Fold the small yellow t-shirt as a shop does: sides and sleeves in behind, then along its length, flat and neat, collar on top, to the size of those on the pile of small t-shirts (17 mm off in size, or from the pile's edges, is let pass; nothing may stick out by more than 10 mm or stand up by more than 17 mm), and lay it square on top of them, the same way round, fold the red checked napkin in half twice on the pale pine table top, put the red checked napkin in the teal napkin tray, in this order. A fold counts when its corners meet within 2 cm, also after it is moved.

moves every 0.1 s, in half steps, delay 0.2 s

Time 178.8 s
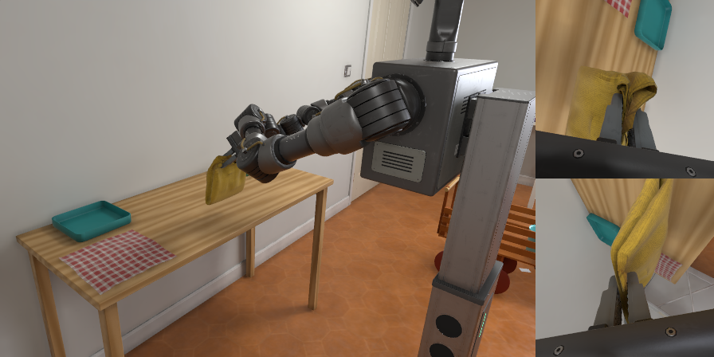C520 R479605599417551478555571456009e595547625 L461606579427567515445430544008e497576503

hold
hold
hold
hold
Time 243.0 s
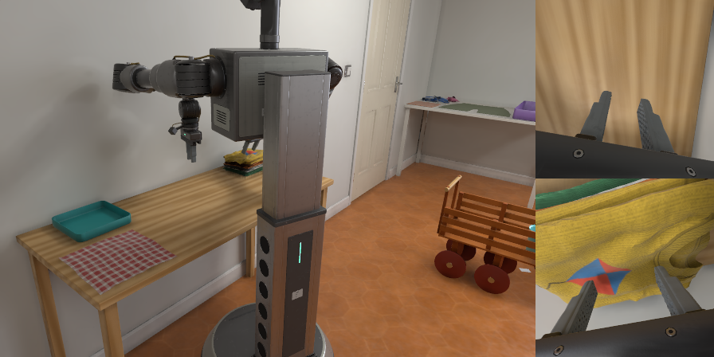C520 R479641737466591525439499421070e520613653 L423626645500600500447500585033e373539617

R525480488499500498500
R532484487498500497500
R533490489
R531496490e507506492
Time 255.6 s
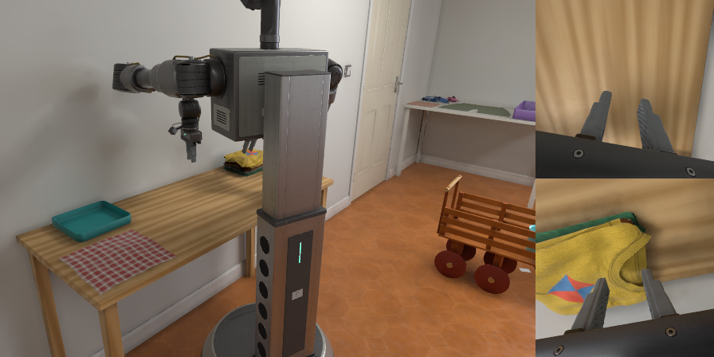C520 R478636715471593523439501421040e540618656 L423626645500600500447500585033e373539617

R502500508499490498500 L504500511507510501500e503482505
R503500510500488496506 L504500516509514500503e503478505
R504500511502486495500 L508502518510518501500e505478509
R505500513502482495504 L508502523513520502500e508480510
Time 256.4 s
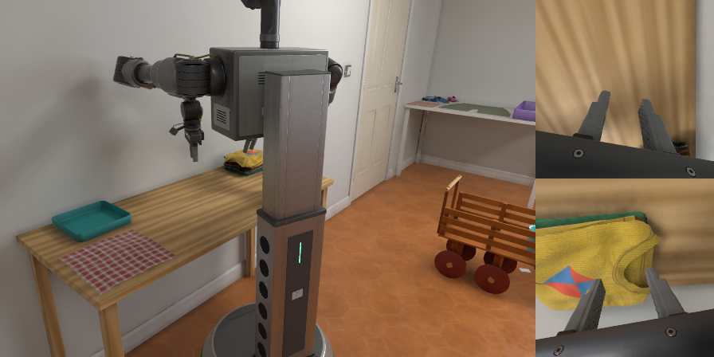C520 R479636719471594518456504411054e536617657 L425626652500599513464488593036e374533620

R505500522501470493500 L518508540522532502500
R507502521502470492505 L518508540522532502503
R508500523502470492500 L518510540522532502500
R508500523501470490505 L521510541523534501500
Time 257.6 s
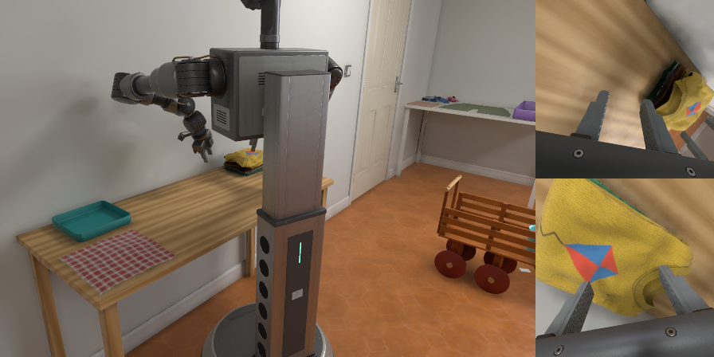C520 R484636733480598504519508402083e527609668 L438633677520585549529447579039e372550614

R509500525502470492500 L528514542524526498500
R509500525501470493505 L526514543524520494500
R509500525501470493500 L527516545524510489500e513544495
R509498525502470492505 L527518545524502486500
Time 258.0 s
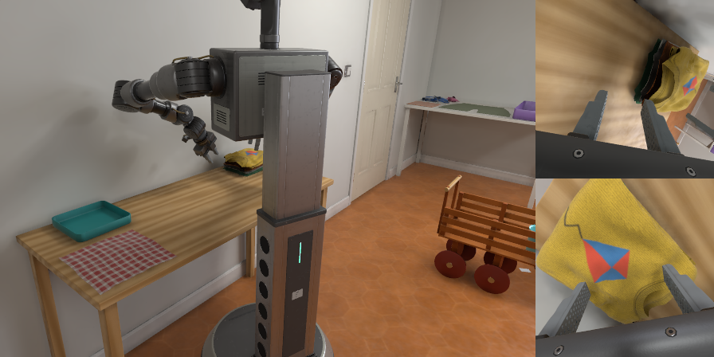C520 R485636738486599502540507409093e526606673 L443636685531576557544435563042e374557612

R509500525502470492500 L530520545524498485500
R508500523502470492504 L529520544524496485503
R507498521501472493500 L525520541522496486500
R506498519501476493500 L523520538522496486500
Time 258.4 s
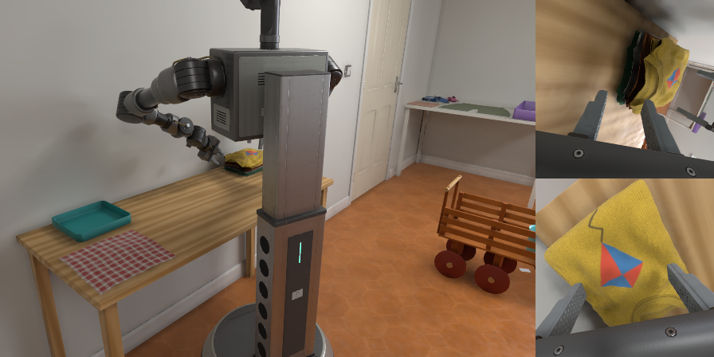C520 R487636743492600500559505420102e525603677 L449639695539563567538423550042e378568611

R505498518502478495500 L521518534518498488500
R506500515502480495505 L521516530517498489500
R505500513502484495500 L519514526513498490500
R504500511501486497500 L515512519510498494500
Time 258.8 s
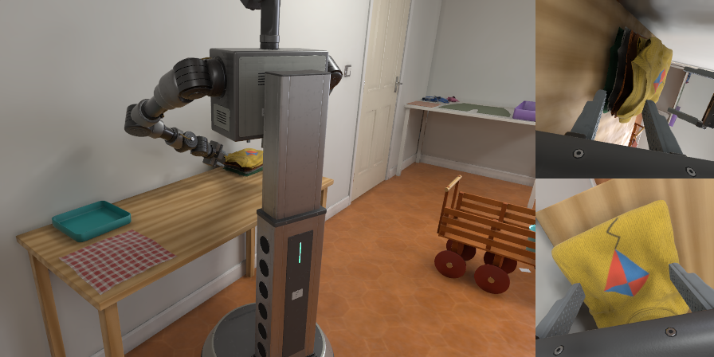C520 R488636747496600499573502431107e524600680 L453643702542549576530413540045e385579611

R503500510501490497500 L511508517509500495500
R501500506501492497500 L507508512507500496500
hold
hold
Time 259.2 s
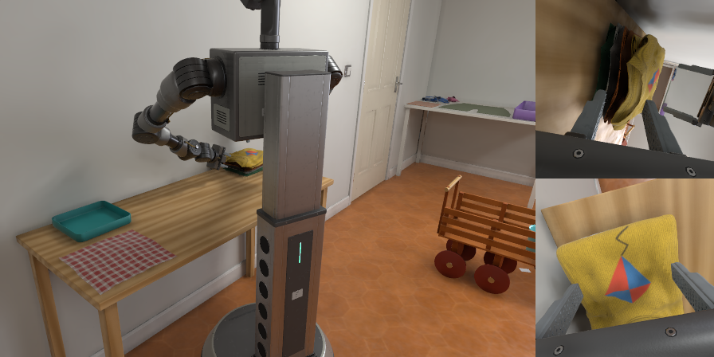C520 R489636749499600500579500438107e524599682 L456646707544542580526409533045e390584611

hold
hold
L503500501
L506500503
L508500507
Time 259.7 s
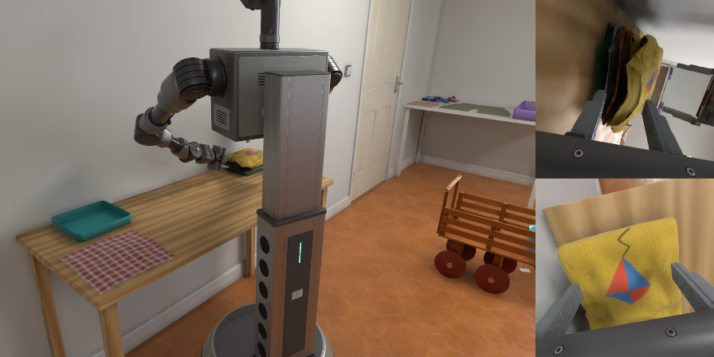C520 R489636749500600500579500439107e524599682 L456646707544541580525409532045e390584611

L509502509
L512502509
L516500512
L517500514502498499500
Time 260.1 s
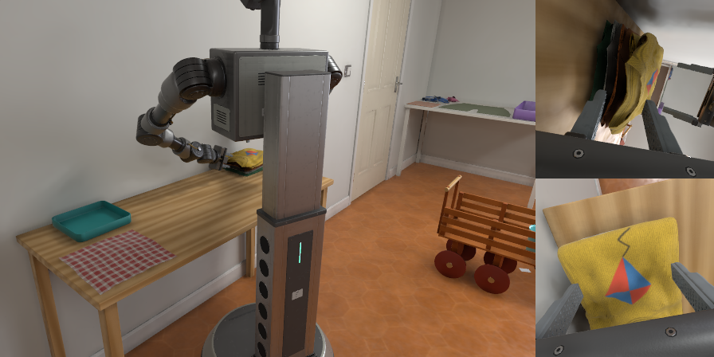C520 R489636749500600500579500439107e524599682 L458647709544541580525409532045e392585612

L516500516
L516502516
L519500517
L516502516
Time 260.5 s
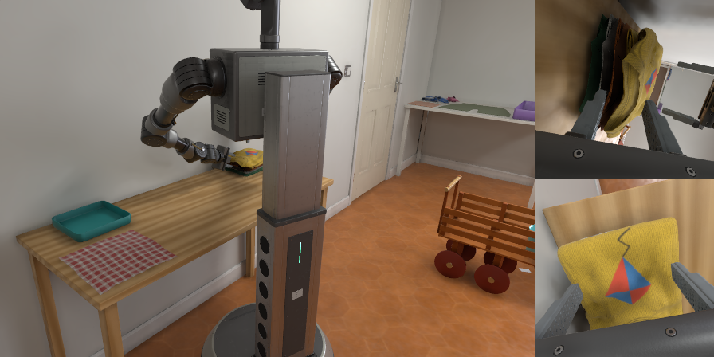C520 R489636749500600500579500439107e524599682 L462647712544540581525408532045e396586615

L516500516e519494517
L516500516
L517498518
L515498519
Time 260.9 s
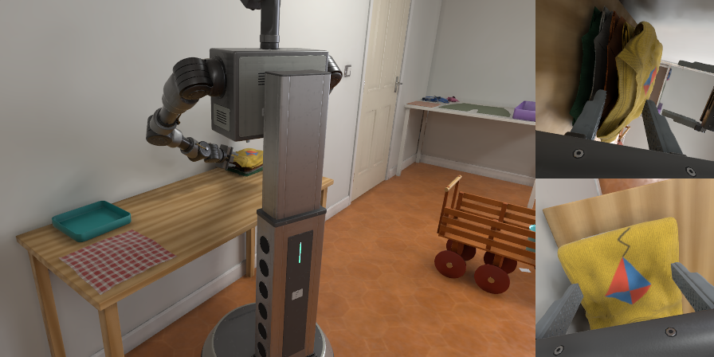C520 R489636749500600500579500439107e524598682 L465647715544540581525408532045e400586618

L515498519
L512494514
L509488509
L507482508
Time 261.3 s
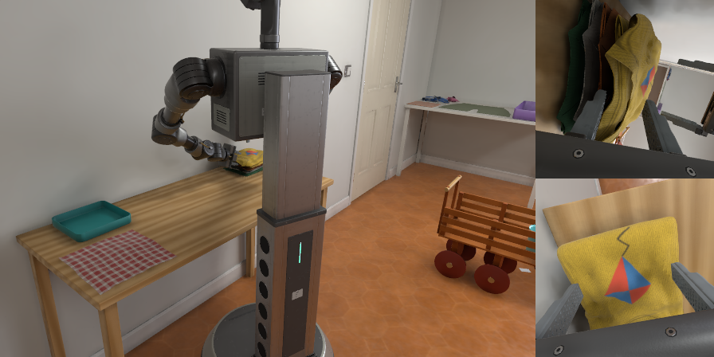C520 R489636749500600500579500439107e524598682 L468646719544540581525408532045e404586620

L506482506
L505482504
L505486504
L502490503
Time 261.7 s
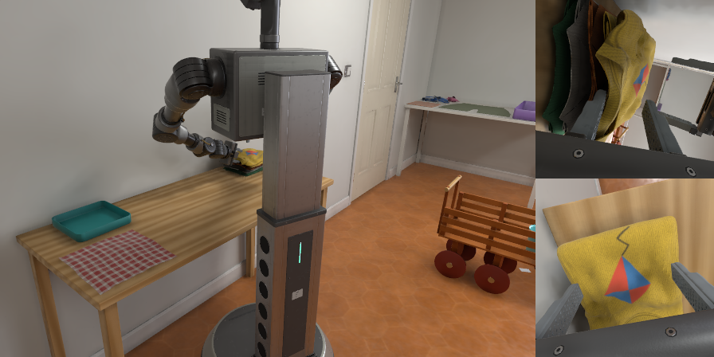C520 R489636749500600500579500439107e524598682 L469643720544540581525409532045e404584621

L502492503
hold
hold
hold
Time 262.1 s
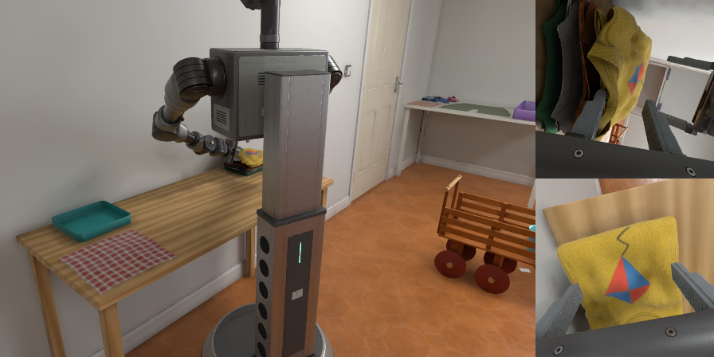C520 R489636749500600500579500439107e524598682 L470641721544540581525409532045e403583622

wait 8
L501502502
L505504504
L506504506
L507504508499500498500
L507504508
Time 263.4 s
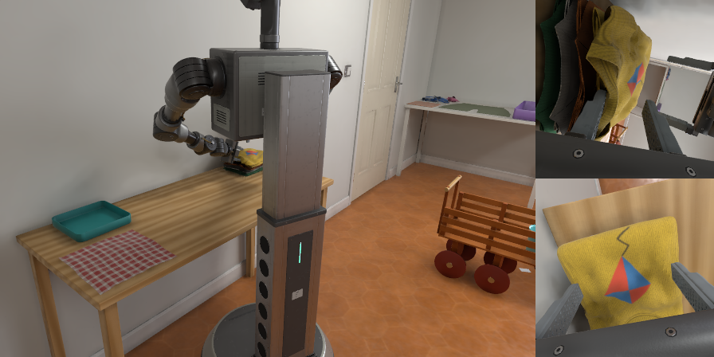C520 R489636749500600500579500439107e524598682 L470642722544540581525408532045e405583622

L508504507
L508504507500502500500
L508504510
L506504510
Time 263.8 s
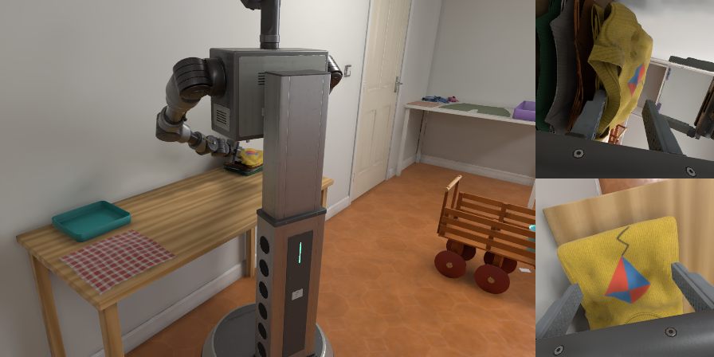C520 R489636749500600500579500439107e524598682 L472643723544540580524408532045e407584624

L509504509
L508504507
L506502506
L502502503
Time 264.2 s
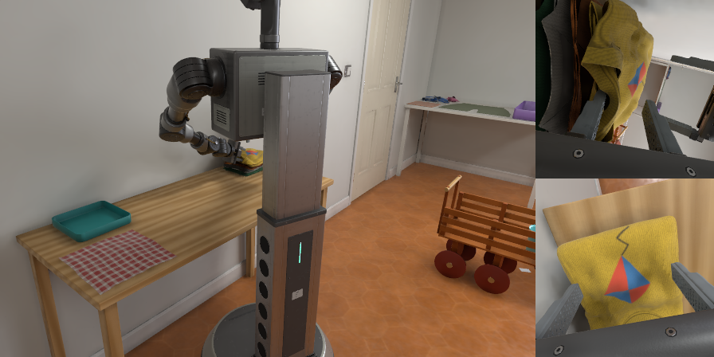C520 R489636749500600500579500439107e524598682 L473643725545540580524408532045e410584625

hold
hold
L501500502
hold
hold
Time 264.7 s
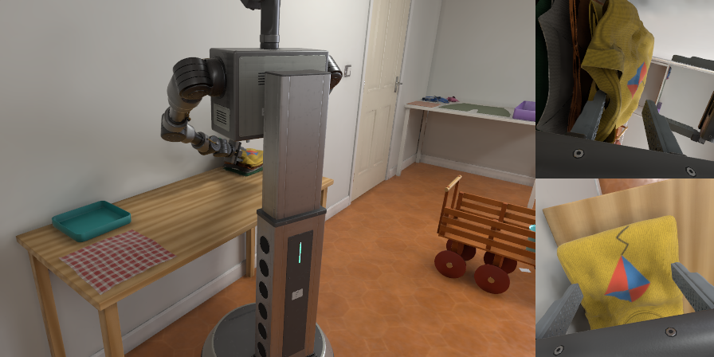C520 R489636749500600500579500439107e524598682 L474644726545540580524408532045e411584625

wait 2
R502502503
R505504504
R507508508 L500502500
R507510508 L500504500
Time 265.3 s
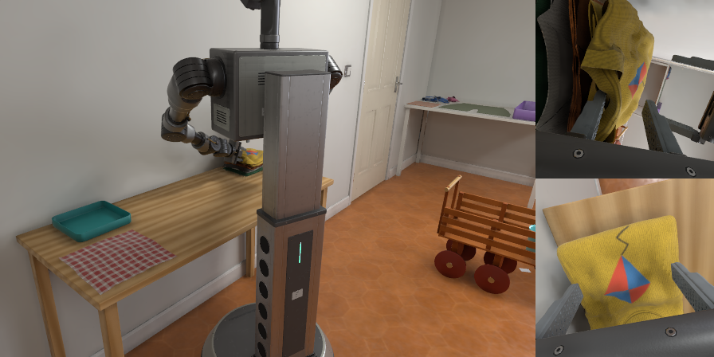C520 R489636750500600500579500439107e525598682 L474644726545540580524408532045e411584625

R506512510 L500504500
R507516512 L501504502
R509518511 L501504502
R508518510 L501506502
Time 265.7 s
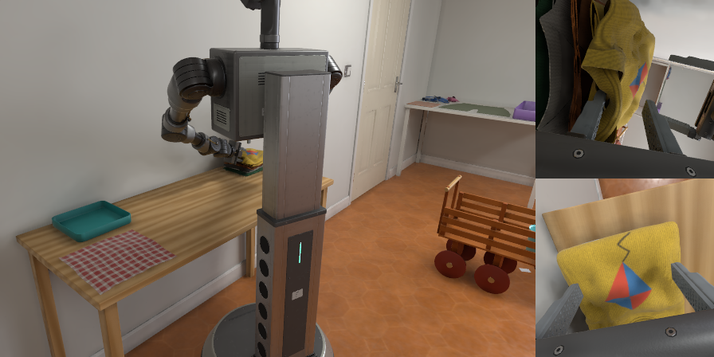C520 R491639751500600500579500439107e525598683 L474644726545540580524408532045e412585625

R506518506 L500504500499500503500
R502520503 L500504500
R501520502 L500504500
R501520502 L502506499
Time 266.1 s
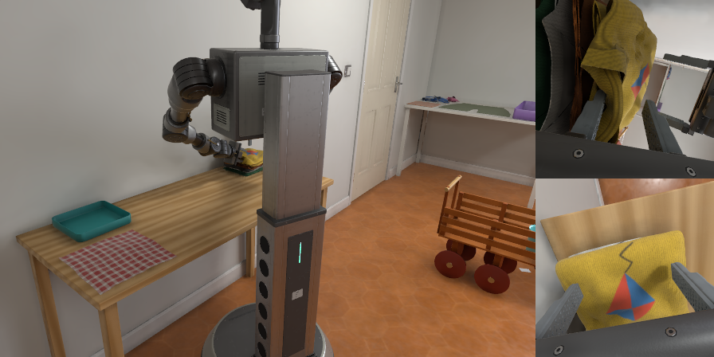C520 R492642753500600500579500439107e525597684 L474645726544541580525409532045e412585625

R501520502 L501506502
R503522501 L501506502
R501520502
R500518500 L500504500
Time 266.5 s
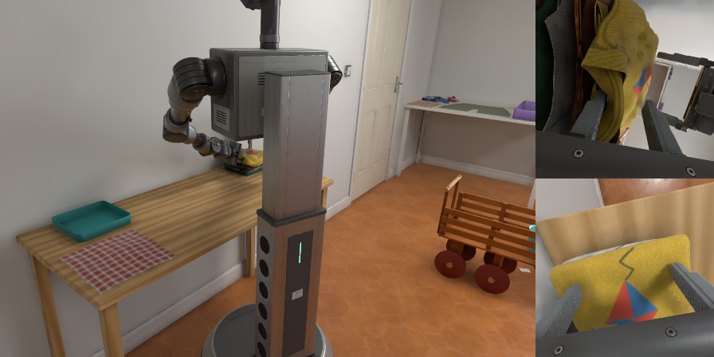C520 R492647753500600500579500439107e525598683 L474646726544541580525409532045e413585625

R500512500
R500508500 L500504500
R500506500
hold
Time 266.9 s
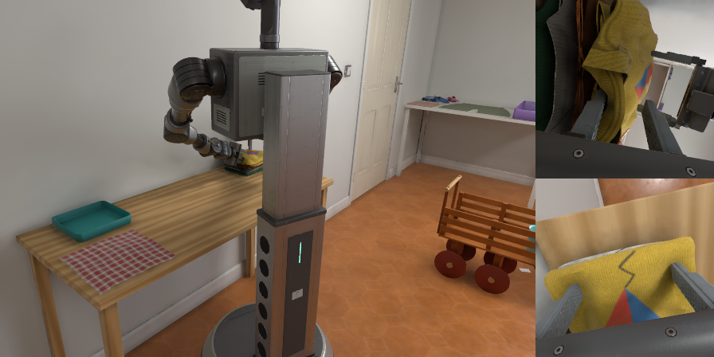C520 R492650753500600500579500439107e525598683 L474647726544541580525409532045e413586625

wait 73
L500500500
R499500498 L499500498
R498500497 L496502497
R496500497 L495502496
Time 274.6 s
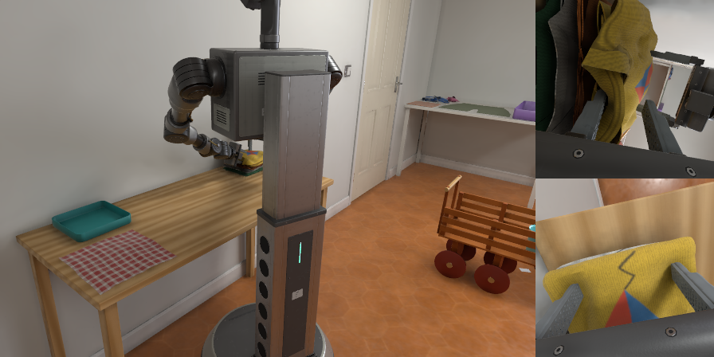C520 R492651753500600500579500439107e525598683 L474647726544541580525409533045e413586625

R496500497 L497502495
R495500496 L497502495
R497500495 L497502495
R497500495 L496502493
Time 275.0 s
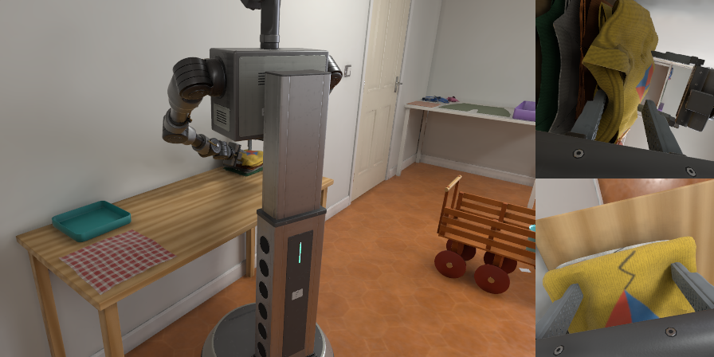C520 R492650753500600500579500439107e525598683 L473647725544541580525409533045e412586624

R497500495 L494502494
R497500495 L494502494
R497500495 L495502496
R495500496 L497502495
